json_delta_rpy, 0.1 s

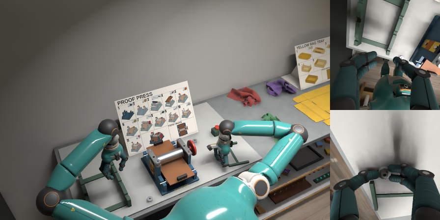R 333 -348 18, 1 1 -100, 95 -31 1, 17, tips 0 -20 129, 12 14 130, -12 15 130. L 411 181 213, -1 0 -100, 14 -99 0, 36, tips 0 27 146, 12 -26 147, -12 -26 147. Base. Camera -372 443 1177, 65 -42 -63, -54 -84 0

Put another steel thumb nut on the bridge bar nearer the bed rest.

{"right": {"position": {"x": 6.3, "y": -5.9, "z": 5.7}, "grip": 0.01}}
